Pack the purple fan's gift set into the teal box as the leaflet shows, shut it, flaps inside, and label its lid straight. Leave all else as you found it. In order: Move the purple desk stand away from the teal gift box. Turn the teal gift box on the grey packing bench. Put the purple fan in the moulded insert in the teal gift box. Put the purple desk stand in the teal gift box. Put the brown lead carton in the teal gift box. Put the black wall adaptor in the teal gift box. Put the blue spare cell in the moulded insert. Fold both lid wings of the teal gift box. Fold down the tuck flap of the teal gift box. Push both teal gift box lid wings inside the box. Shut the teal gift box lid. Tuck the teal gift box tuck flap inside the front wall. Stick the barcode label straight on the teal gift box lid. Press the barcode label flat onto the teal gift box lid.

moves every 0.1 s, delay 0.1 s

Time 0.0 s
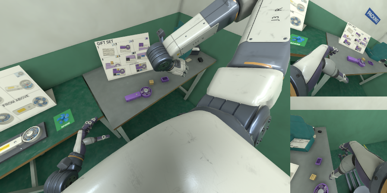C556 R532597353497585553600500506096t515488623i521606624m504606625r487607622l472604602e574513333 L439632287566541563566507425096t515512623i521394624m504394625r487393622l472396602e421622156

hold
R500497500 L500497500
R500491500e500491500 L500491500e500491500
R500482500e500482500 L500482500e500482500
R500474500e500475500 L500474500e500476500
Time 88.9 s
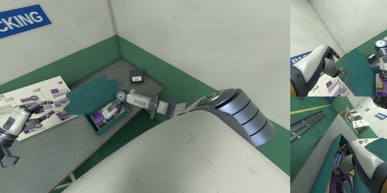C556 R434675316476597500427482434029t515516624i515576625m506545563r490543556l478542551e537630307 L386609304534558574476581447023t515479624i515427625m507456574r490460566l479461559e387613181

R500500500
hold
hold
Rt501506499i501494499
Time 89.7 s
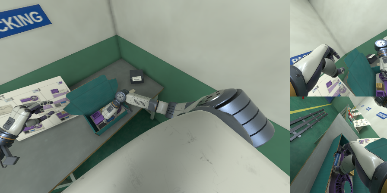C556 R434675316477597501427483434032t515515624i515578626m506545563r490543556l478542551e537630307 L386609304534558574476581447023t515479624i515427625m507456574r490460566l479461559e387613181

Ri500503500
Rt500498500
hold
R500492500t500498500
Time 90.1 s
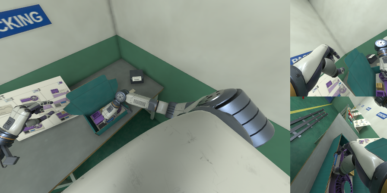C556 R434675316477597501427483434037t514511624i515581625m506545563r490543556l478542551e537630307 L386609304534558574476581447023t515479624i515427625m507456574r490460566l479461559e387613181

R500477500
R500466500t501500500m500499503r500498502l500499502
R500466500t500501500i500501500m500499506r500499504l501498503
R500475500r500498507l501497504
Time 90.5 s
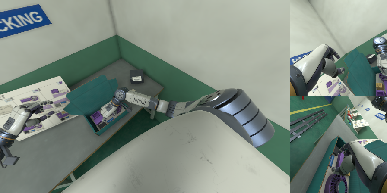C556 R434668315477597501427483434038t515510624i515581625m506545563r490543556l478542551e537629308 L386609304534558574476581447023t515479624i515427625m507456574r490460566l479461559e387613181

R500487500t500501500m500500506l501499505
Rm500500506r500500504
Rr500500502l500500503
Rr500500502
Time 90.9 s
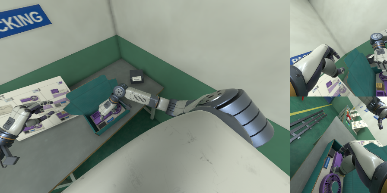C556 R434661315477597501427483434037t515511624i515582625m506544571r490541563l479539557e537628310 L386609304534558574476581447023t515479624i515427625m507456574r490460566l479461559e387613181

Rm500500501l500500502
hold
Rr500499501
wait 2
Lt500502501i500498501m500500501
Lt500508502i500490502m499499512r500501505l501501501
Lt500519501i503479501m498490531r499501523l502503513
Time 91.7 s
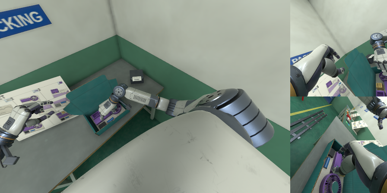C556 R434661315477597501427483434037t515511624i515582625m506544574r490540566l478539560e537628310 L386609304534558574476581447023t515479624i515427625m507456574r490460566l479461559e387613181

Lt500527499i504477499m497461546r497473550l499491538
Lt500524497i504480497m498441536r497441548l493459546
Li503487497m500457518r499441528l491435527
Lm501476501r500460504l492448505
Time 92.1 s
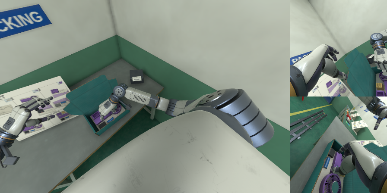C556 R434661315477597501427483434037t515511624i515582625m506544574r490540566l478539560e537628310 L386609304534558574476581447081t515506625i519401626m503421623r488435617l477451599e387613181

Lm500489499r500483498l500476495
Lt500501500l501493496
Ll501495497
Rt500498501i501503501m500500504r500500501
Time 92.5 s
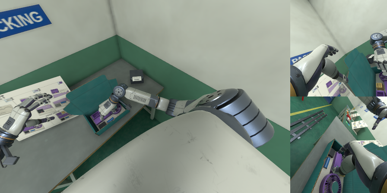C556 R434661315477597501427483434037t515511624i515582625m506544574r490540566l478539560e537628310 L386609304534558574476581447096t515512623i521394624m504394625r487394622l472399604e387613181

Rt500492501i502511501m499503520r500496509l501499503
Rt500484500i504515500m498525542r499510538l501499522
Rt500481498i505518498m498549544r496537553l498520544 Ll500498499
Rt500485498i504513498m499557528r498564542l491555541
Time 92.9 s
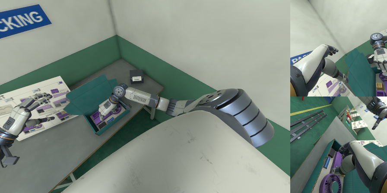C556 R434661315477597501427483434046t515505625i516590626m506544588r490537572l479538562e537628310 L386609304534558574476581447096t515512623i521394624m504393625r487394621l472397603e387613181

Rm500531509l492560520
Rm500518500r501528502l496539500
Rr500513498l501516494
Rl501508496
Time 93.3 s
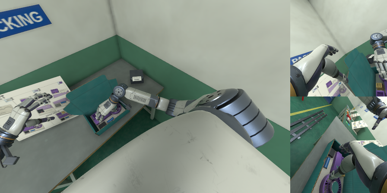C556 R434661315477597501427483434096t515488623i521606624m504600626r488600623l471596606e537628310 L386609304534558574476581447096t515512623i521394624m504393625r487394621l472396602e387613181

R502498501499501500500t500513501i500493501m500491499r500495499l500493503 L499500501499500499500t500492501i500513501m500509500r500509500l500506503
R508493504495504499500t500516501i500488501m500488500r500489499l500493503 L497501502496498495500t500489501i500517501m500513500r500512500l500509505
R516487508491508497500t500514501i500486501m500488500r500489500l500492504 L494502504492496492500t500486501i500514501m500513501r500512500
R523483511488512496500t500512500i500489500m500487500r500489500l500491502 L492503505488495489500t500487500i500513500m500513500r500512500l500506503
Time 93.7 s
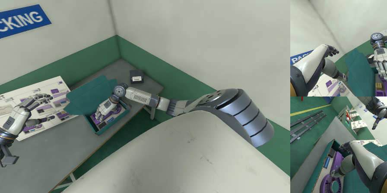C556 R435660316477597499426482436084t515499624i521598626m504597625r488598622l472595607e538628310 L385609304534559573479581445087t515505624i521406625m504401625r487402622l472401605e387612181

R526481512486513496500t500513500i500489500m500488500r500488500l500482502 L491504505486494487500t500488500i500513500m500512500r500512500l501509503
R528480512485514496500t500513500i500489500m500488500r500489500 L491505505485493486500t500488500i500511500m500512500r500512500l501510502
R528480512485514495500t500511500i500489500m500488500r500488500l500488500e521499499 L491504505485493486500t500488500i500512500m500512500r500512500l500512501
R527480513485514495500t500509500i500488500m500488500r500488500 L491503506485493486500t500489500i500512500m500512500r500512500l500512500
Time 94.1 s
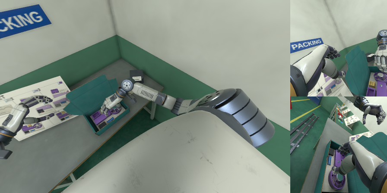C556 R445653319481597485415476453053t515514624i521583626m504583625r488584622l472578609e546627311 L382611306539565565496572430056t515490624i521422625m504417625r487417622l473412609e381606180

R526480513484513495500t500509500i500488500m500488500r500488500l500495500 L490504506485493486500t500491500i500505500m500512500r500512500l500511500
R525480514485514495500t501500500i500498500m500499500r500493500l500498500 L490504506485493487500t500491500i500504500m500505500r500505500l500511500
R524481514485514495500t501505499i500497499m500498500r500494500l500497500 L490505505485494487500t500497500m500505500r500505500l500505500e485476506
R523481515485514495500t500504500i500496500m500497500 L491504505485494486500t500497500l500504500e486478508
